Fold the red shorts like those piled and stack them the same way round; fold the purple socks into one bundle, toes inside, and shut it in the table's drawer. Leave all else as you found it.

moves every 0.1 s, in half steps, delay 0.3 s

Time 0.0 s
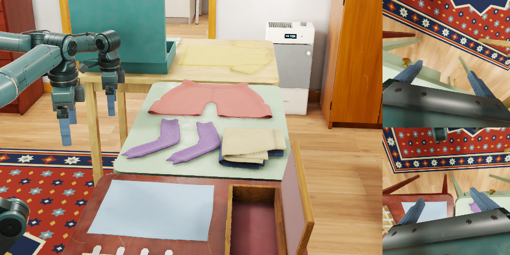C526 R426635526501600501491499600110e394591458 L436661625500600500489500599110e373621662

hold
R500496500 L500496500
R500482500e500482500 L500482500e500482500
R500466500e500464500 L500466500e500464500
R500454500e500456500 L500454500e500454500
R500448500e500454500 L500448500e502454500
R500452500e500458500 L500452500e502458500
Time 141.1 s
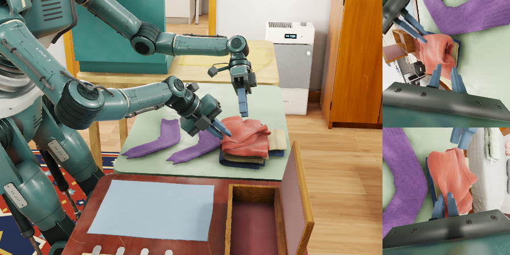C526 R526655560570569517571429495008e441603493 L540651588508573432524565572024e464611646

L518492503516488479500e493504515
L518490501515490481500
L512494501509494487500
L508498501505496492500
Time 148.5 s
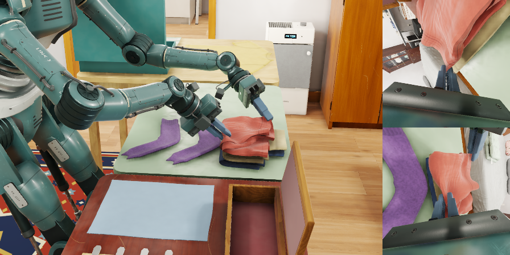C526 R526655560570569516571429495008e441603493 L558653581553558438505571570004e458617640

L512510495
L508508497
hold
L502500500
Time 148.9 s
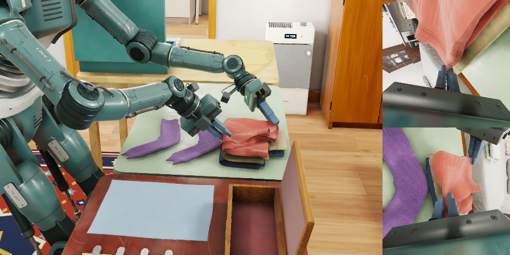C526 R526655560570569517571429495008e441603493 L562655579553558438505571570004e462613635

hold
hold
hold
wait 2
L502502506
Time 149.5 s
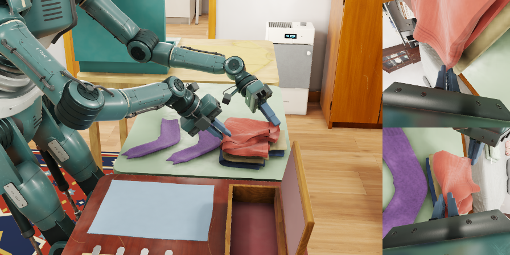C526 R526655560570569517571429495008e441603493 L563656579553558438504571570004e462613635

L503502510
L505502512
R500500500500500500510 L505502512
R502498500 L505502514
R506494500500500500515 L503502512
R510490499 L500502506
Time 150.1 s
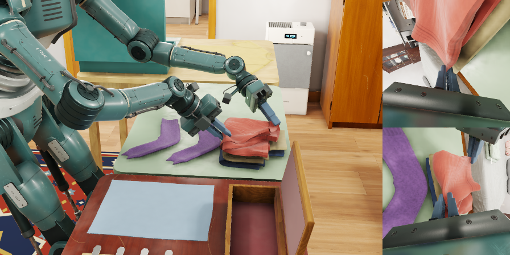C526 R526655560570569517571429495008e441603493 L563656580553558438504571570004e463613636

R508490499
R498494500
R484496501
R468496501e493498485
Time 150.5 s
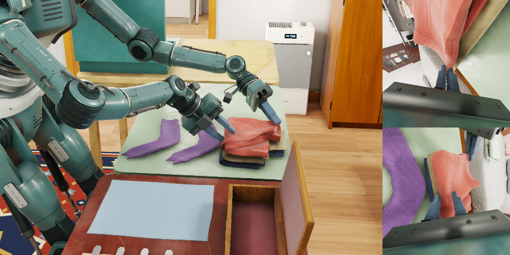C526 R527654560570569517571429495028e442602493 L564656583553558438504571570004e463612636

R458494501498500500500e500480476 L500500500
R467490495490496503500e510468479
R481488491485490507503e515468489
R493486485477486510503e519464492
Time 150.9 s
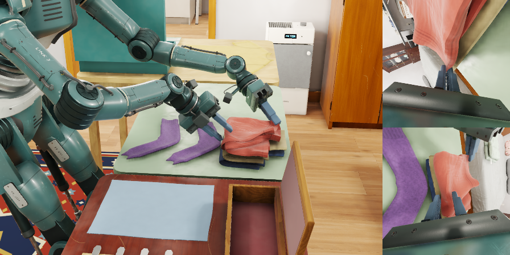C526 R524653560570569517571429495028e441602492 L564656583553558438504571570004e463612636

R498482480473484510500
R500478478471482510500
R502478478471482510500
R502480476471484512500
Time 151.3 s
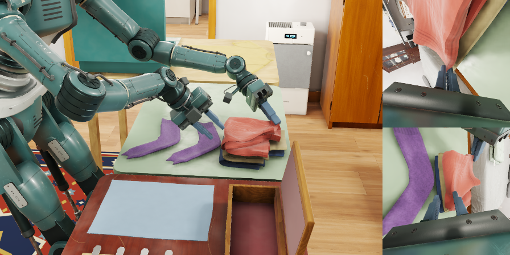C526 R519650558567574513573432508031e444595488 L564656583553558438504571570004e463612636

R504482474471484512503
R506484471471482510500
R506488473473482510500
R508494477477478508500
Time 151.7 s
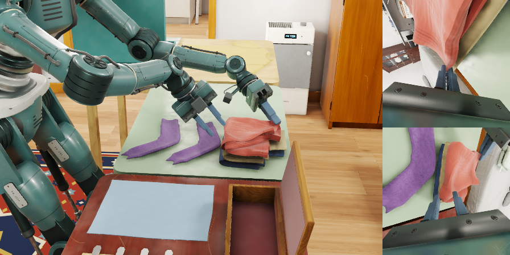C526 R519645553559581504576443531031e449586488 L564656583553558438504571570004e463612636

R513498481482472503504
R519498480486468501500
R523498480488466501500
R530496478488466501500
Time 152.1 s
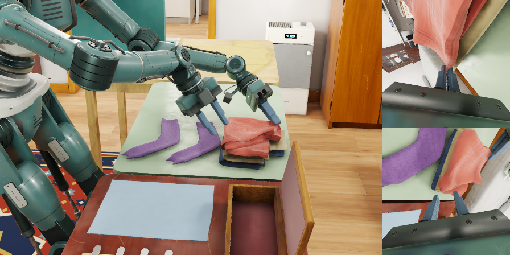C526 R520643547553585496572458555038e451579488 L564656583553558438504571570004e463612636

R534498477488468501503
R538500479488468501500
R543500481488466501500
R544500478488466501500
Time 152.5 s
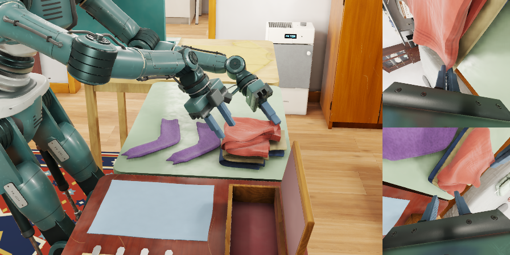C526 R525642543553585500558464573038e451576486 L564656583553558438504571570004e463612636

R546498478488468499503
R547498480488470499500
R541498483490474501500
R529500486492482501500
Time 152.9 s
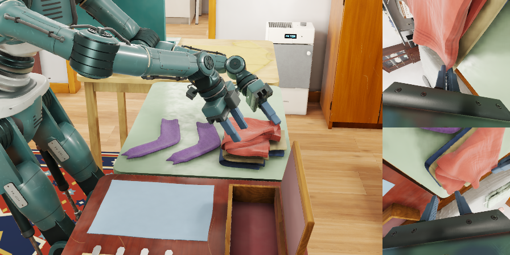C526 R534642539551586506538472588041e453573488 L564656583553558438504571570004e463612636

R517500493496488500500
R506500498498494500500
R502500498
hold
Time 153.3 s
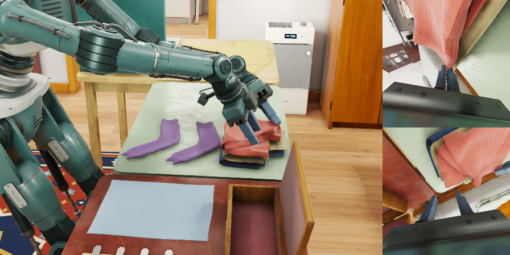C526 R543642535550586509521478595044e455573491 L564656583553558438504571570004e463612636

hold
hold
R498502504502500500500
R498506506506500500500
R499510510514500497500
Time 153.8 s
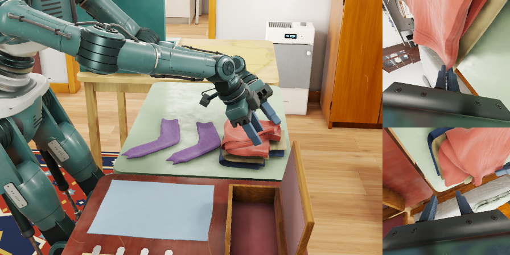C526 R544642534550586509518479596044e455573492 L564656583553558438504571570004e463612636

R501512514520500496500
R499514518524498496500
R498518522526498496500
R498518522526498496500
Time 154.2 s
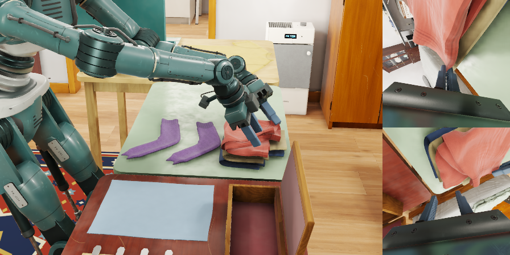C526 R543644536551585515518472594044e454574491 L564656583553558438504571570004e463612636

R500518520528498496497
R500518520528498494497
R498516520526498494500
R498514520524498496500
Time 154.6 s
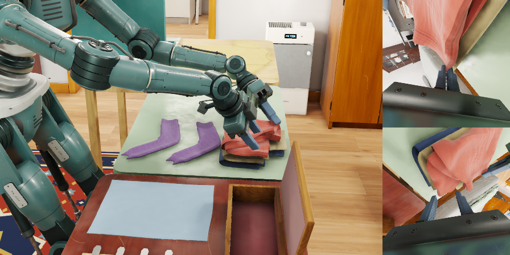C526 R543647541553579532515454588044e452580489 L564656583553558438504571570004e463612636

R499512516522500496500
R499510512516500497500
R498506506510500499500
hold
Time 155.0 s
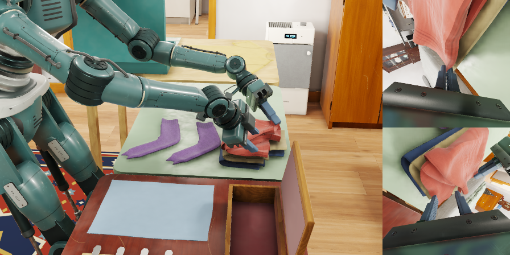C526 R543651544555569547512438577041e448588489 L564656583553558438504571570004e463612636

R500500502
hold
hold
hold
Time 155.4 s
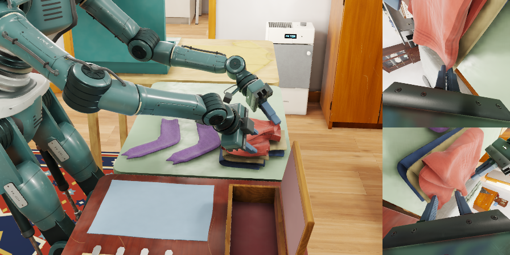C526 R543652546555566551512433573041e447592490 L564656583553558438504571570004e463612636

R500498502
R503498508
R503496514
R503498518
R506504520
R506512522
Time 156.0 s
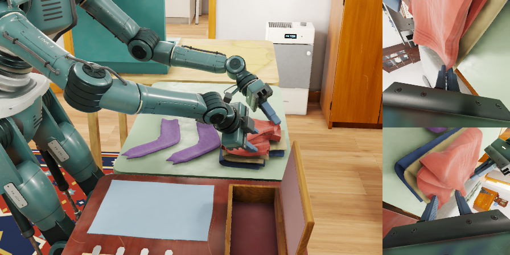C526 R543651547555566551512433573041e447592490 L564656583553558438504571570004e463612636

R506512526
R506506526
R504506526500498500500
R504506524
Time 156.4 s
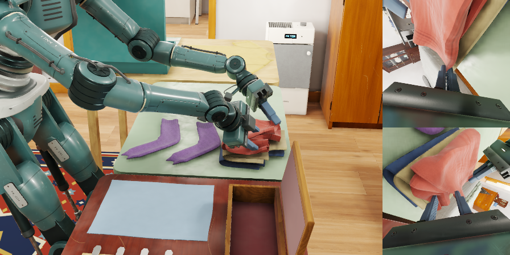C526 R544652551556566551512433573041e449592494 L564656583553558438504571570004e463612636

R502506520
R499506514500500500500
hold
hold
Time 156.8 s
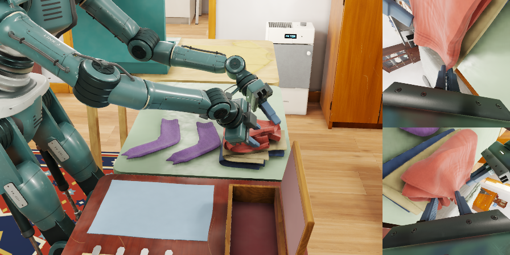C526 R545652556556566551511433574041e450593498 L563656583553558438504571570004e463612636

hold
R498506504
R496508500
R496508494
R495510488
R494512480
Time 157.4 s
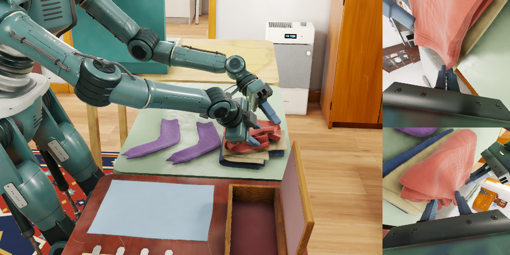C526 R546652556556566551511434574041e451592498 L563656583553558438504571570004e463612636

R492512473
R492514471
R492516471
R492518471
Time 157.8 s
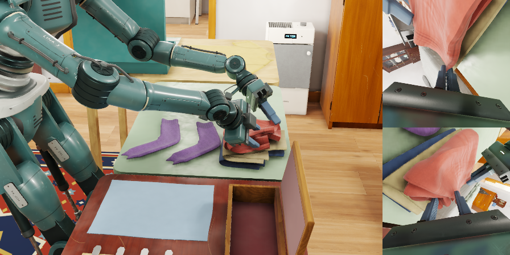C526 R545653553556565551511433573040e449593496 L563656583553558438504571570004e463612636

R492520469
R492522469
R492524471
R494524474
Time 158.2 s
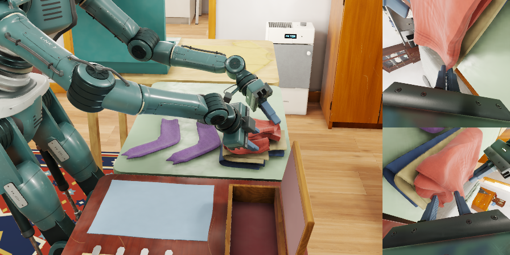C526 R544653550556564552510432573039e448594494 L563656583554558438504571570004e463612636

R495524482
R495524484
hold
hold
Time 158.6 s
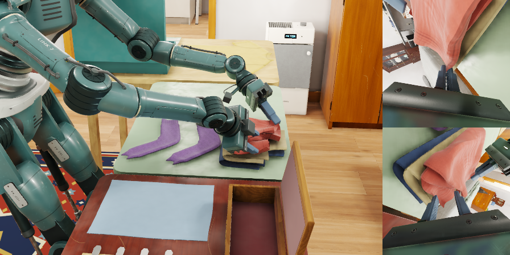C526 R544653547557564552510432573038e446594492 L563656583554558438505571570004e463612636

R495508490 L502496500498502498500
R497490492 L500490500496502496500
R500480496 L498480500491502493500
R500472500 L496468498485502487500
R498482500 L492460499479504486500
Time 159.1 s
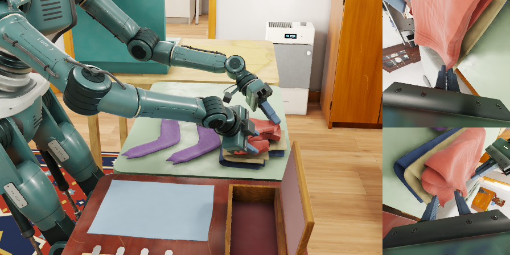C526 R543653546556564552510432573040e446594491 L563656583553557438505571570004e463612637

R500494500 L490456499477506484500
L488456499477506484500
L484456499479508484500
L480458498479510484500
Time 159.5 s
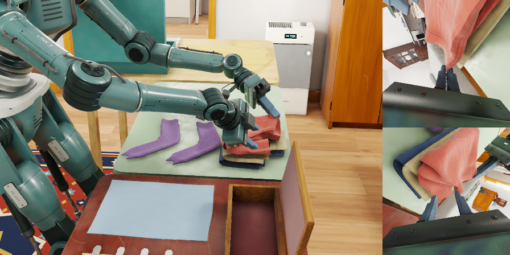C526 R543648546556565551511433574041e447591489 L562650582556546431513577562004e459616639

L476460500479510484500
L476462500481510485500
L478468502483508487500
L484478499487506491500
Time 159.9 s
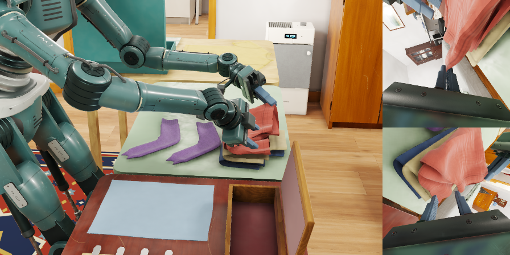C526 R543649546556566551511433574041e447591489 L559640582556527422526584548004e455620640

L490488499492504495500
L494494498
hold
hold
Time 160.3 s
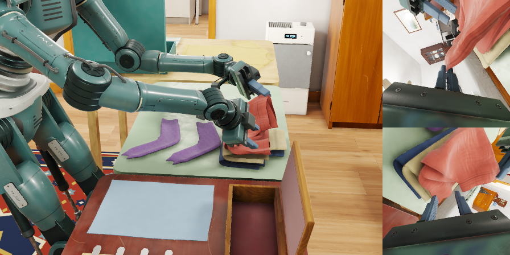C526 R543649546556566551511433574041e447591489 L554633582553512416536586535004e451622640

hold
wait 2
L496496500500500496500
L492490501501502492500
L484484501503504488500
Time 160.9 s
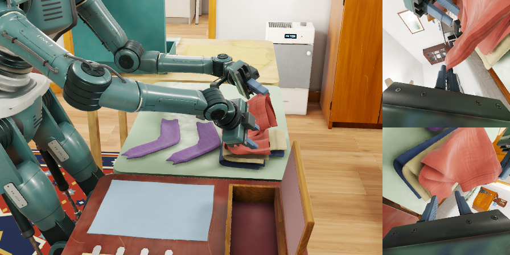C526 R543649546556566551511433574041e447591489 L554633582553510416537587534004e450623640

L476476502503506482500
L468472503504508478500
L464472503504508476500
L464478503504508476500
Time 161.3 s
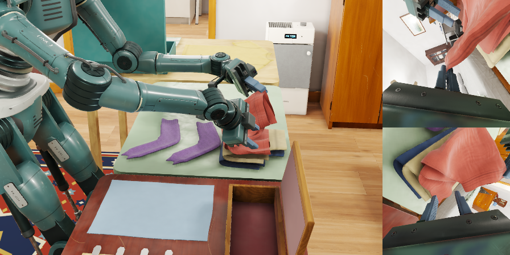C526 R543649546556566551511433574041e447591489 L551630582552508415544583534004e449624640

L466482503504506480500
L476488502503504486500
L486494501501502492500
L492498501500502496500
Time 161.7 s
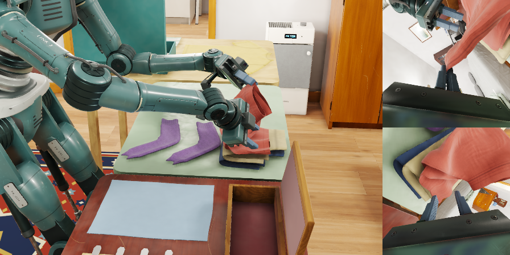C526 R543649546556566551511433574041e447591489 L543625583548502412559573534004e444626642

hold
hold
hold
hold
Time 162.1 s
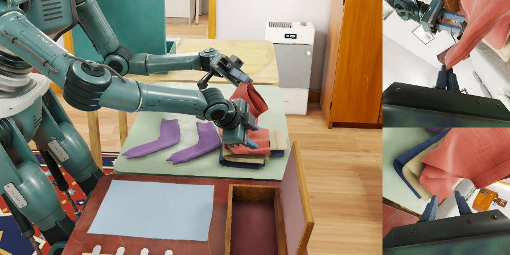C526 R543649546556566551511433574041e447591489 L540624583546501411564569534004e441628643

R500498498 L502500494
R500498494 L503502490500502502500
R497498490 L506508479498506504500
R497498486 L510512473496510506500
R497496484 L514518469495510508500
R495496482 L518520469495510510500
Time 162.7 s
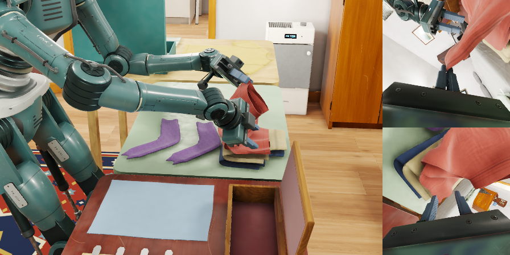C526 R543648545556566551511433574041e446591488 L541624582545501411564570533004e443627642

R494496480 L520524470495510512500
R494496480 L520526476495508512500
R495496482 L521528480497506512500
R497496486 L519526484499504512500
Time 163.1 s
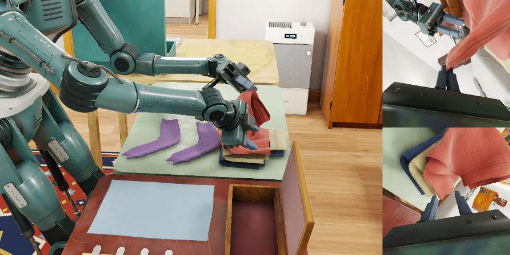C526 R542647542556566551511433574041e445590486 L544627576539500408561574526004e448624638

R499498488 L513520491499502508500
L508512495498502504500
R500500498 L504504498
L502500498500500502500
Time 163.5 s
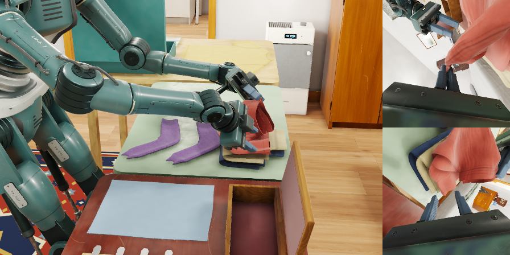C526 R541647538556566551511433574041e443590483 L549634571534501406555581521004e457617633

hold
hold
hold
L504504502500498502500
